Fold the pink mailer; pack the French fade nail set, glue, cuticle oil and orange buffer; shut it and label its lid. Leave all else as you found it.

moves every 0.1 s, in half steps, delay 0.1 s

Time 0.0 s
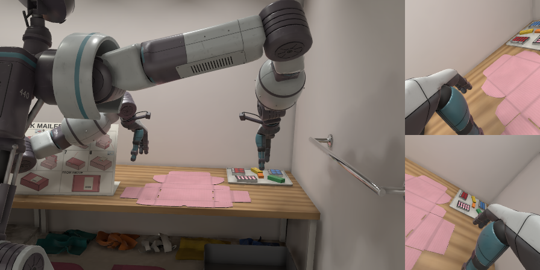C511 R560596624500600500519500598119t521486652i530630654m506630655e548484500 L436603673500600500481500402119t521513652i530370654m506370654e328596625

hold
B499498502
B495493505
B490485511
B485478516
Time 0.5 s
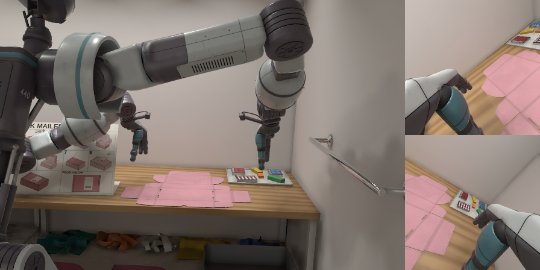C511 R560596625500600500518500598119t521486652i530630654m506630655e549484500 L436603672501600500482500402119t521513652i530370654m506370654e328596624

B481472520
B478468523
B476466525
B476465526
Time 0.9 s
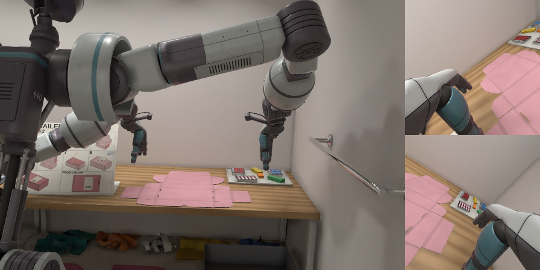C511 R564596625500600500511500599119t521486652i530630654m506630655e559484500 L437603664500600500488500401119t521513652i530370654m506370654e331596611

B478466525
B480469523
B482474519
B486480515
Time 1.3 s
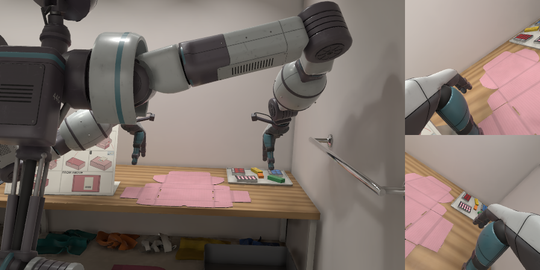C511 R567596626500600500504500600119t521486652i530630654m506630655e572484501 L438603656500600500495500400119t521513652i530370654m506370654e336596596

B491487510
hold
hold
hold
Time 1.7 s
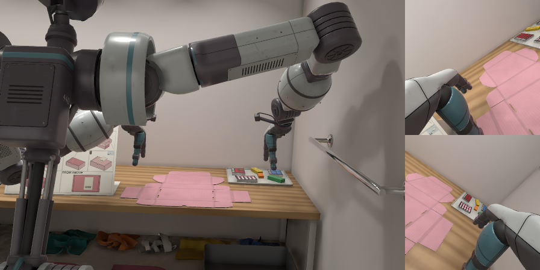C511 R569596626500600500502500600119t521486652i530630654m506630655e577484502 L438603653500600500497500400119t521513652i530370654m506370654e339596589

hold
hold
hold
Lt503498501i500497499
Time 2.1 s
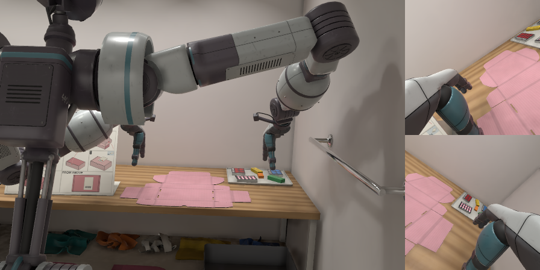C511 R568596627500600500502500600119t521486652i530630654m506630655e577484502 L438603654500600500497500400119t521513652i530370654m506370654e339596589

Lt528484503i504484493m500490499
Lt562442493i509469483m501471493
Lt566406469i514458468m502449478
Lt536401454i512470474m502454473
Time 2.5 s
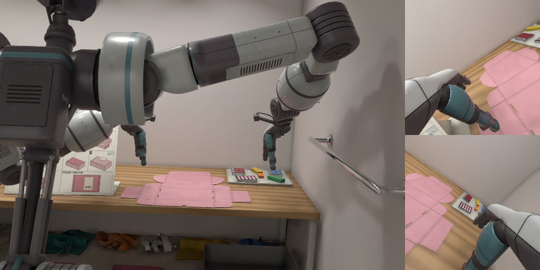C511 R568596627500600500502500600119t521486652i530630654m506630655e577484502 L438603654500600500497500400110t571478652i536347642m506348651e339596589

Li507485485m501472478
Lt497474483i503492490m500486485
Lt492490495
Lt496494497m500497496
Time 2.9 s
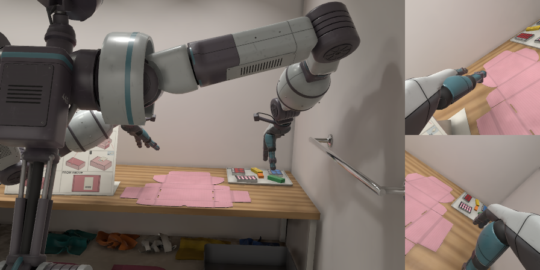C511 R568596626500600500502500600119t521486652i530630654m506630655e577484502 L438603654500600500497500400063t593398610i546322618m508307622e339596589

Rt503502501i500503499
Rt529516503i504516493m500510499
Rt562558493i509529484m501532492
Rt565594469i514542468m502546481
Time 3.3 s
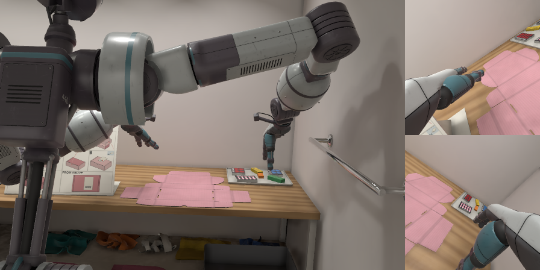C511 R568596626500600500502500600119t541496655i532639650m506637654e577484502 L438603654500600500497500400059t589392607i546320615m508306620e339596589

Rt535600454i512531474m502548469
Rm501531475
Rt497526483i504511486m501515485
Rt493509495i502508490m500504495
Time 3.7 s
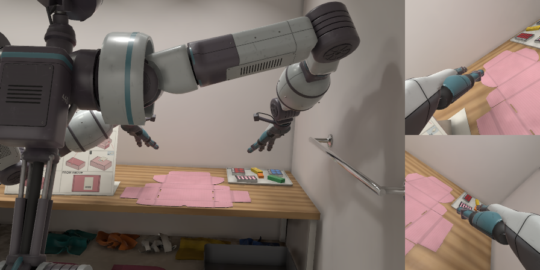C511 R568596627500600500502500600061t593602611i545673624m508692623e577484502 L438603654500600500497500400059t589392607i546320615m508306620e339596589

Rt496505497
R490504499499496498500 L497502495499506503500
R466510495497490495500 L492506484499516505500
R445518491495486491500 L486510473498526508500
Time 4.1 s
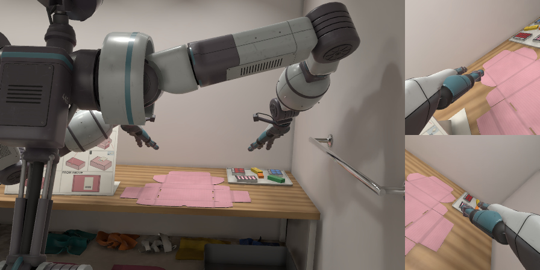C511 R567596626501600500500500600059t589608607i547681615m508694620e577484502 L438603653499600500494500400059t589392607i546320615m508306620e338596589

R433522490494482490500 L480514468495532510500
R428524490494480490500 L481514465496536512500
R428524490494478490500 L483514464496536512500
R430524489492478491500 L483514464496536512500
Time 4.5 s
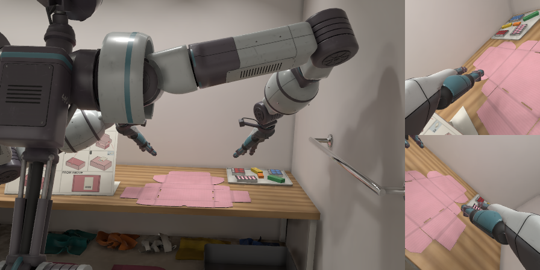C511 R553601624509600496487505599059t589608607i547681615m508694620e578488504 L433606646490600499470496405059t589392607i547320615m508306620e331595588

R429526487492480491500 L481514465495536510500e458486497
R430524489495480491500 L481514465495534510500e460484499
R433522490495480491500 L482512467495532510500
R439520488493482493500e509570506 L485512467495530510500
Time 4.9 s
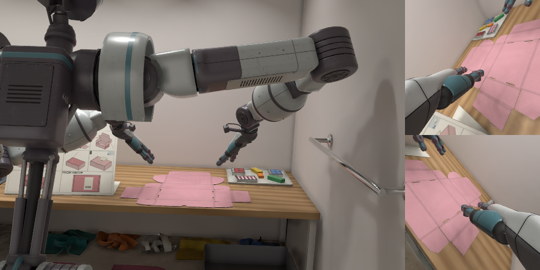C511 R539606621517598493473511596059t589608607i547681615m508694620e580498506 L429609638482598500448490415059t589392607i547320615m508306620e322592587

R452518490494486494500e504536514 L489510474495526508500
R462514495497490495500e497486530 L490508480497520507500
R463510497497490495500e488452549 L490506483497516507500
R462516495497490495500e486440553 L490512483496516505500
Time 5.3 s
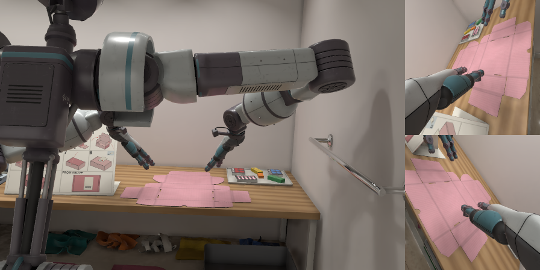C511 R529609619523597492464516592059t589608607i547681615m508694620e580505510 L427610633476597502434485426059t589392607i547320615m508306620e317590587

R461534493497488495500e477440573 L489530481496520505500
R457550496497488495500e472446588 L489544478497522507500
R465568493498490497500e476478580 L491562482499516505500
R484574496e487518555 L496570493
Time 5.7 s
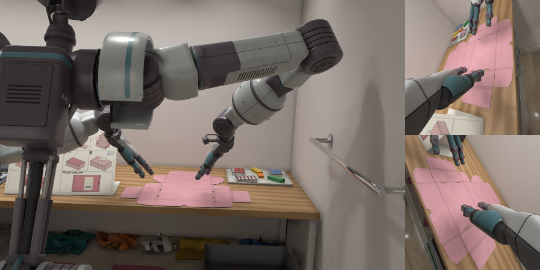C511 R521617618528596491458520588059t589608607i547681615m508694620e575492525 L424618629472596504425480437059t589392607i547320615m508306620e313590585

R497554499e498526524 L500552500
Re501518506 L501524497
R501498502501500502500 L500498500500500500500
L499500498
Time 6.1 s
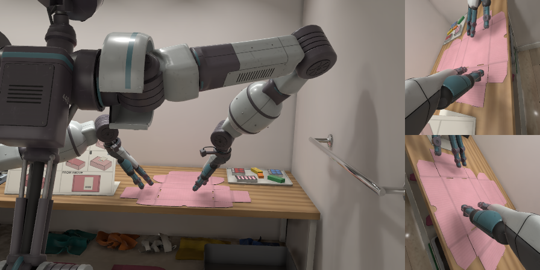C511 R520626618528596492457520588059t589608607i547681615m508694620e574495533 L424626629471596504424480438059t589392607i547320615m508306620e312593582

hold
hold
hold
hold
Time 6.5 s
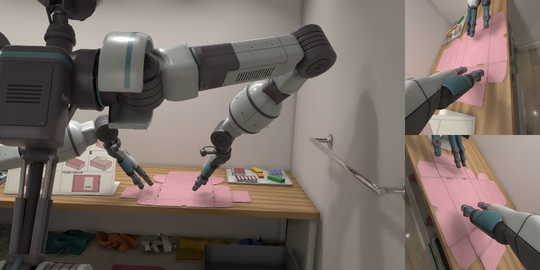C511 R520626618527596492457520588059t589608607i547681615m508694620e574495533 L424626629471596504424479438059t589392607i547320615m508306620e312593582

hold
L499500503
L499500503
hold
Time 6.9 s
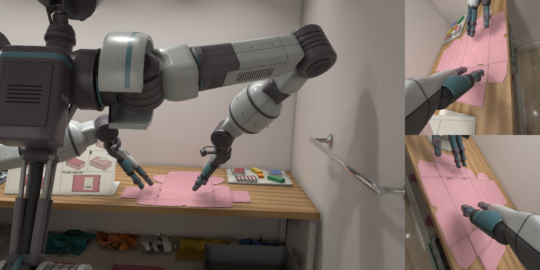C511 R520626618527596492457520588059t589608607i547681615m508694620e574495533 L424626629471596504424480438059t589392607i547320615m508306620e312593582

hold
R500526500 L502526499
R499550503 L503552501
R499556503 L503560501
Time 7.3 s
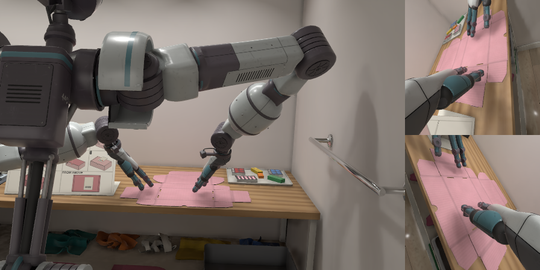C511 R520630618527596491457520588059t589608607i547681615m508694620e574496534 L424630629471596504424479438059t589392607i547320615m508306620e312594581

R499542503 L501542502
R499524498 L498524501
R502516496 L499518498i501501501
Ri502498503m503498503 Lm502502503
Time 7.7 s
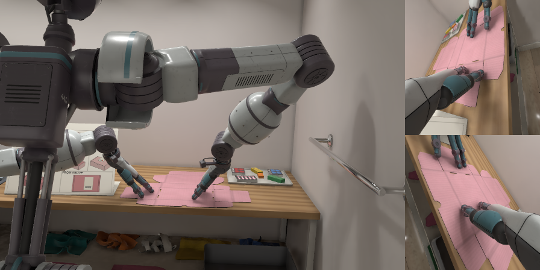C511 R519636618526596494457517589061t589608607i545683612m506696618e574502536 L424636629474596506424483438060t589392607i545318612m506304618e311597577

Li502503503
R501510495i502497504m503497504 L498510497i502503504m502503504
R498508471i502496504m503497504 L498510473i502503504m502503504
R493508443m503497505 L494510448
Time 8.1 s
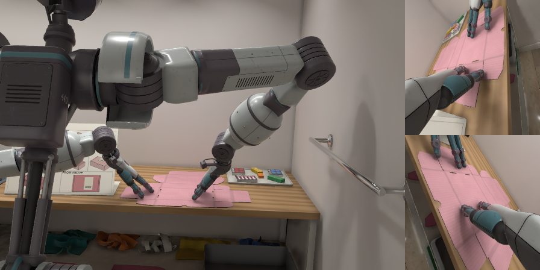C511 R519636618526597495457516589061t589608607i546683612m507696618e575503535 L424636628475597506424484437061t589392607i546317612m507304618e310598577

R493508423i502495506 L491508428i503505506m503504506
R493508415m504496506 L490508422e490508487
R494508417491500494500i502495507m504495507 L490508422494504509500i504505506m503505507
R494508421i502494507e516554415 L490510426i503505506m503505506
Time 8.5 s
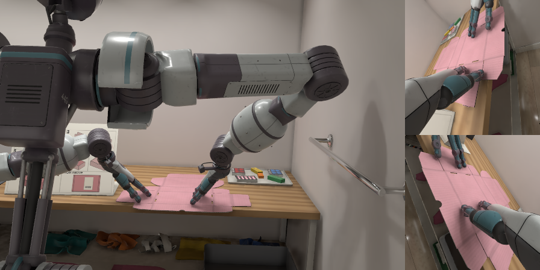C511 R518636603525597495457516589061t589608607i546682612m507696618e579509520 L423636614475597506424484437060t589392607i546318613m507305619e307600572

R494508433m503495507e509580400 L490510438494504509500i503505506
R495510442491498496500i503494507m503495507e500582408 L492510449m503505506
R498510447i503494507m503495507e496548439 L495510456i502505506
R500508465 L495510473i502505506
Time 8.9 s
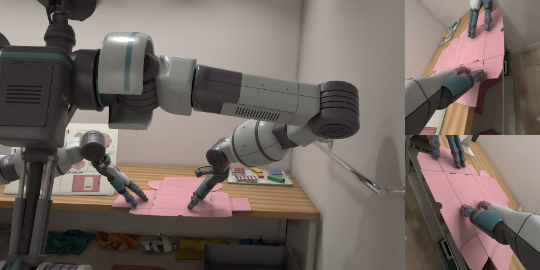C511 R516636592525597496458515590060t589608607i547681614m508695620e581531493 L421636603475597507423485438059t589392607i547319614m507306620e303602567

Li502505506m503504506
R501510495m502495506
Ri502495506
L499512498i501505506
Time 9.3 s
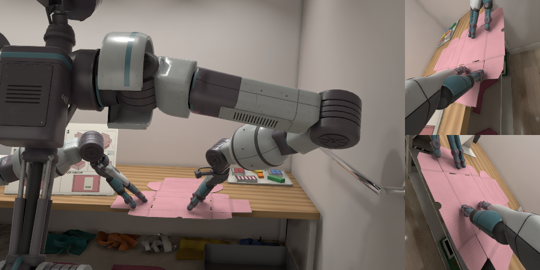C511 R515636589526597496458515590058t589608607i547680615m508693622e580536485 L421636600476597507423485438059t589392607i548319614m508306620e303602566

Rm502496503e507478535
Rm502497503e502500522
Rm502497502e500508516 Li501505506
R505512492m502498500e498514513
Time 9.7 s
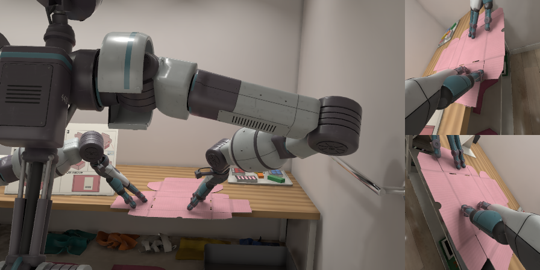C511 R515636589526597496458515590058t589608607i547680616m508692623e579539483 L421636600476597507423485438058t589392607i548320615m508306621e303603566

Ri502496505m502499499e495524508 Li500505506
Ri502496505m502499499e492534502
Re488540500 Lm502504504
Rm501497503e485546498
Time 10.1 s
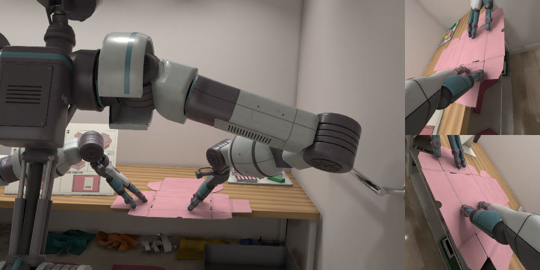C511 R516636589526597495458516589060t589608607i547682613m509694618e576548478 L421636600476597507423485438058t589392607i547320615m508306621e303603566

Ri502494508m501498504e482552497
Re478558495
Rm500498505e475560494 Li500504506
Ri502493508m500497505e473560498
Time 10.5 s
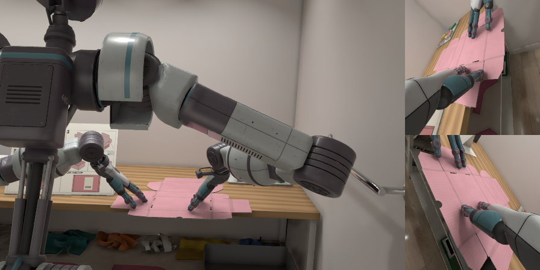C511 R516636588526597495458516589060t589608607i547682613m509695619e570561471 L421636600476597507423485438058t589392607i547320615m508306620e303603566

Ri501493508e469562500
Rm500497504e466562502
Ri501494508m500497504e464562503
Re461562505
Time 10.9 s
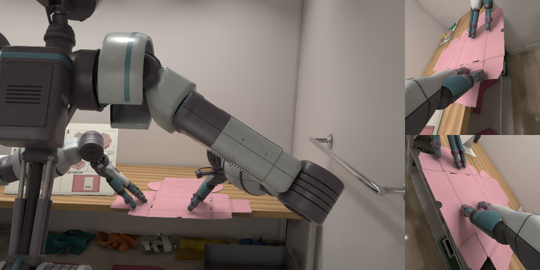C511 R516635589526597495458515589059t589608607i547681615m508694620e562574466 L421636600476597507423485438058t589392607i547319615m508306620e303603566

R499512498m500497504e459564506
Re460562511
R504490507490496495500i502494507e484534528 L501490497496500512500i501505506m503503505
R510460520490490495500e521496553 L509462495497500514500
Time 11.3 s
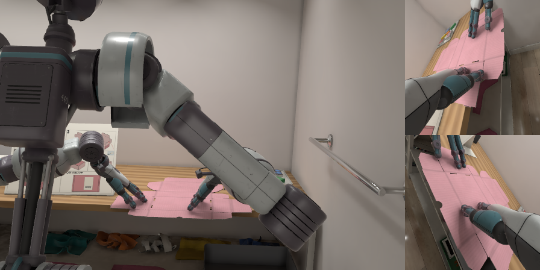C511 R516635588525597495458515589059t589608607i547680616m508694621e552588463 L421636600476597507423485438058t589392607i547319615m508306620e303603566

R523454554491480496500m500498502e550466582 L524456490500498516500
R538468585493470497500i499502497m500502498e557456601 L539472483504496518500i500498497m498498498
R545482601496464498500i498505494m499503496e553454606 L548486478509496518500i500496495m497497496
R545486604500462500500i499505494e542460603 L548492475510496517500i499496495
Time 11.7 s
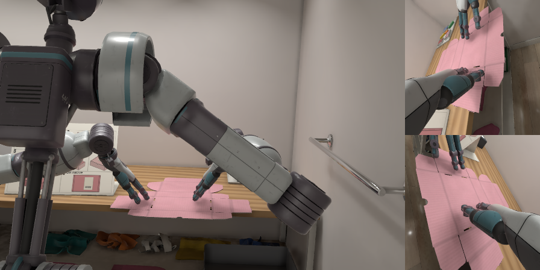C511 R522628601529596496444521580056t589608607i548676620m508693622e559584476 L426629598466594508426479436056t589392607i547323619m509309624e313602573

R544486602501462502500i499503496e529468597 L545490475512496516500
R543486598501462502500e515480594 L544492476511494514500m500498497
R544488595501464502500e503492590 L541492479509494515500
R545494592501464502500e495502588 L539496479508496516500e573480540
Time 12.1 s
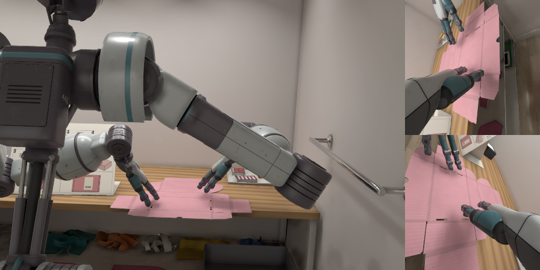C511 R531625622529596503424521561059t589608607i547680615m507694620e566577498 L435626593455588515431476431057t589392607i547320615m508308623e330605578

R546496582502468503500 L536494483506498513500e560434578
R543500567500472504500 L526494489504498510500e544390607
R542504557500474504500 L510498496501494509500e538368608
R545506559500474504500 L501500497500492512500e540380585
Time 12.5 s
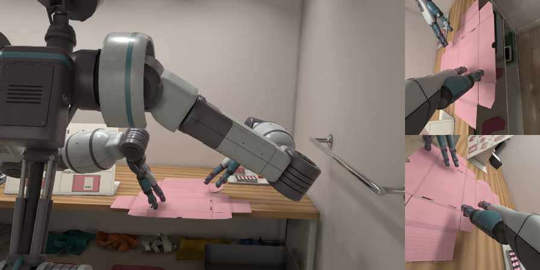C511 R540624639525596510411519542059t589608607i547680615m507694620e564578515 L441625590446582518435473429057t589392607i547320615m508308623e344592593

R553506564500472504500 L502500496498492513500e545406559
R555508567501470506500 L509498495498494513500e550422544
R556508569501468506500 L510498496498494513500e553424538
R557510566500470504500 L510500494500494512500e556428531
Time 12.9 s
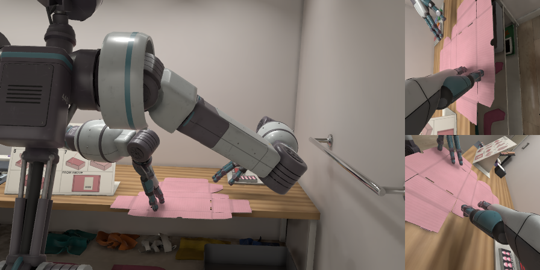C511 R551626653517597515403514522059t589608607i547680615m507694620e559578532 L442625589438577516442468426057t589392607i547320615m508308623e354571608

R559508562500472504500 L509502495505496511500e558432526
R557512540499482505500 L502508496515502509500e556438519
R555514518497492507500 L496514498526508508500e560438515
R546522507497496507500 L492518498531514505500t501501500e556444511
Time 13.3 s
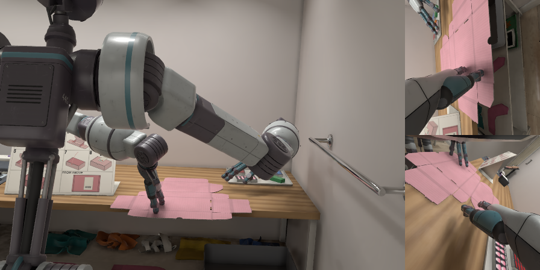C511 R563628664509598516400508504059t589608607i547680615m507694620e552574552 L442626589431570521445469423057t589392607i546320615m508308623e366556613

R534526510497498507500 L489518502530518503500e546454507
R510538517494500506500 L485520509527520498500e521478504
R489544523491500505500 L483520515525522494500t500501500e494498501
R460540522493500504500 L483518515519520493500t499500500e481510500
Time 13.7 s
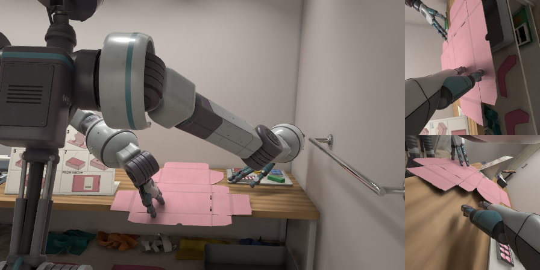C511 R568634666502599514400501502059t589608607i547680615m507694620e547570563 L440629590436563544435486426058t590392607i546320615m508308623e376547615

R439526519497500502500 L486512511514516496500e484510500
R423520507497500499500 Lt499500500e491508501
R415510503 L499502498503502501500i501500500
R417502502
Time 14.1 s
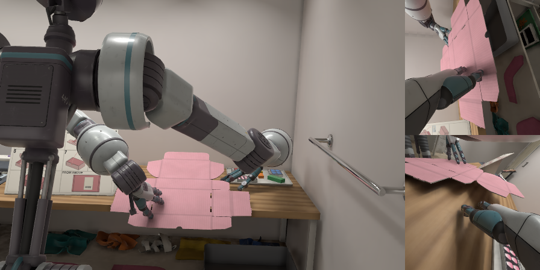C511 R554639670501599511400500502059t589608607i547680615m507694620e542573567 L438631593443560555428494431058t588392607i546319615m508308623e373548615

R423504500 Lt499499500
R452502501 Lt499499500
hold
Lt501500500
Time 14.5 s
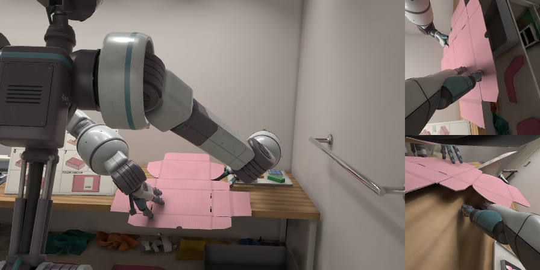C511 R541640670501599511400501502059t589608607i547680615m507694620e541580562 L438631593443560556427494431057t587391606i547319615m508308623e373548615

R502502499
Lt502501501
hold
R498500501 Lt502502500
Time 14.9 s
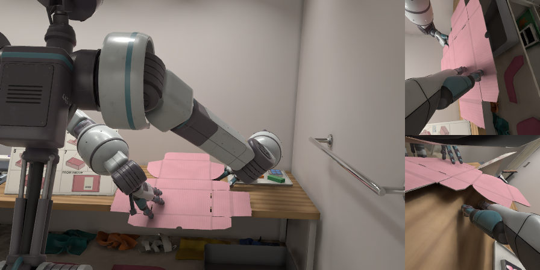C511 R541640670500599511400500502059t589608607i547680615m507694620e541580562 L438631593443560555428494431057t588391607i547319615m508308623e373548615

Lt500500499
Lt502502500
Lt501501500
hold
hold
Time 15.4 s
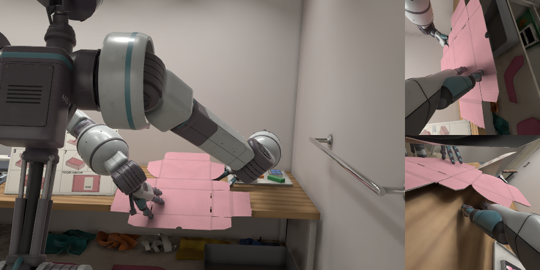C511 R541640670500599511400500502059t589608607i547680615m507694620e541580562 L438631593443560555428494431058t589392607i547319615m508308623e373548615

L507492500490494506500e489512497
L512482500478488511500e482520497
L513476499471486513500
R500502500 L513474499469484514500
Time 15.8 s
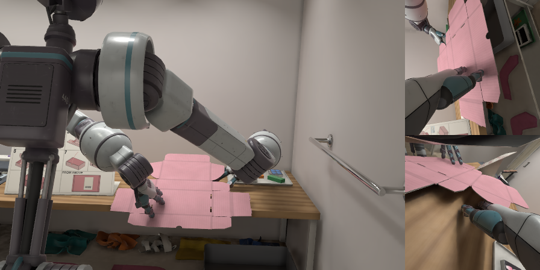C511 R541640670500599511400500502059t589608607i547680615m507694620e541580562 L439629592437562546432484429058t589392607i546319614m508308623e371550614

L515474498468482517500
L513478499467486515500e504496500
L502490511472500508500t500499500e485466509
Ri501501500 L490502525477512497500i505502502e453458515
